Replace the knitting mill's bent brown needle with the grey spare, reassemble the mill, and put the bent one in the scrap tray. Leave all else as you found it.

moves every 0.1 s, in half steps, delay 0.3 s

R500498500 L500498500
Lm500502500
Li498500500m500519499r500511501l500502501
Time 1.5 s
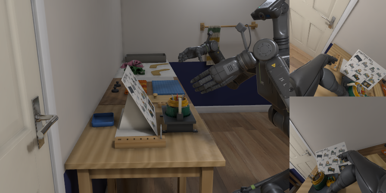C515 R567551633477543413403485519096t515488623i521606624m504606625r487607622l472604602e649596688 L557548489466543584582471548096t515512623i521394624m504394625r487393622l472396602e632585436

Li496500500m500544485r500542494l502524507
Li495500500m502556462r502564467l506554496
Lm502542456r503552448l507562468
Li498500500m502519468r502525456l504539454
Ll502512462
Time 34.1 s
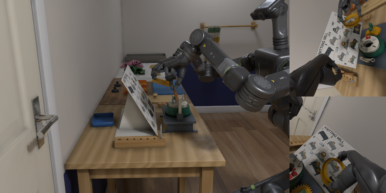C515 R524572595471594481411466469078t515501625i524594626m507595625r490543556l478542551e598579666 L531566521483596476578498437000t516461624i517446625m506455563r490457556l478458551e590557458

L448532475496462511500e488506518
L439536474498462510500e484506524
L432540473498460510500
L425546471497460508500
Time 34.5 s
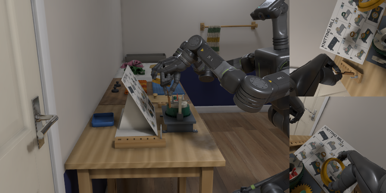C515 R524572595471594481411466469078t515501625i524594626m507595625r490543556l478542551e598579666 L523571516484593468592502461000t516461624i517446625m506455563r490457556l478458551e589558460

L421548473497464508500
L424550476497468508500
L437550481499474507500
L459548485498482505500
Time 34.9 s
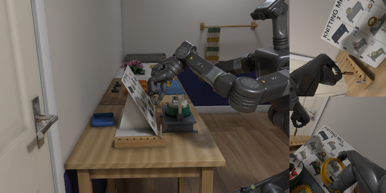C515 R524572595471594481411466469078t515501625i524594626m507595625r490543556l478542551e598579666 L510580510489592463599507487000t516461624i517446625m506455563r490457556l478458551e585560466

L477542492499490503500
L492532497
L500520500501500502500
L502510499
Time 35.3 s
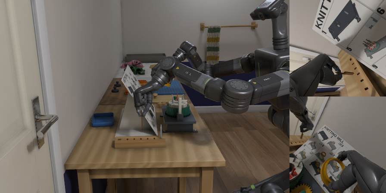C515 R524572595471594481411466469078t515501625i524594626m507595625r490543556l478542551e598579666 L497590506493591459599511506000t516460624i517446625m506455563r490457556l478458551e582564474

hold
Lt503489496
hold
hold
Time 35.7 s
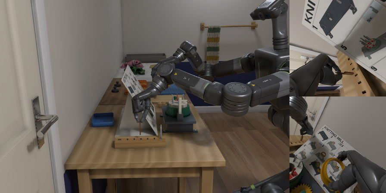C515 R524572595471594481411466469078t515501625i524594626m507595625r490543556l478542551e598579666 L495595505493591459599511508000t516461624i517446625m506455563r490457556l478458551e582566474

L502500499
L503504501499500498500
L504508500
L505510502498500496500
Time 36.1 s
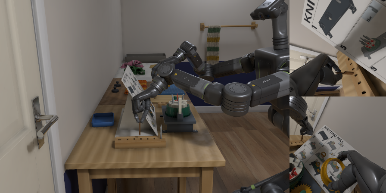C515 R524572595471594481411466469078t515501625i524594626m507595625r490543556l478542551e598579666 L495596506493591459599512508000t517460624i517446625m506455563r490457556l478458551e582566474

L504512500
L503512501501502497500e498498501
L503510501
L502506499500500500500
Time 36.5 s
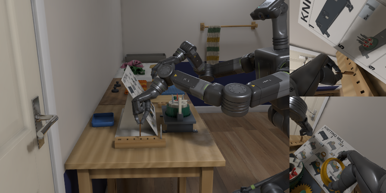C515 R524572595471594481411466469078t515501625i524594626m507595625r490543556l478542551e598579666 L496597506494591459599510508000t517460624i517446625m506455563r490457556l478458551e582567475

L502508499
Rt503542494i498477500m500478497 L502506499
L503506501
L503506501
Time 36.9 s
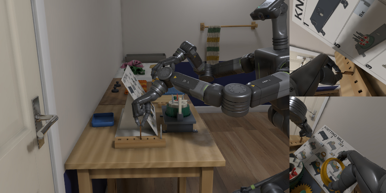C515 R524572595471594481411466469078t515501625i524594626m507595625r490543556l478542551e598579666 L496600506495591459599509507000t517460624i517446625m506455563r490457556l478458551e582567475

hold
hold
hold
L504502498
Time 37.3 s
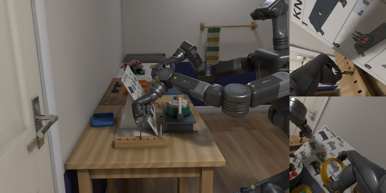C515 R524572595471594481411466469078t516501625i524594626m506595625r490543556l478542551e598579666 L496600506494591459599509507000t516460624i517446625m506455563r490457556l478458551e582568475

L504500500
L504498500
L504498500
L506498498
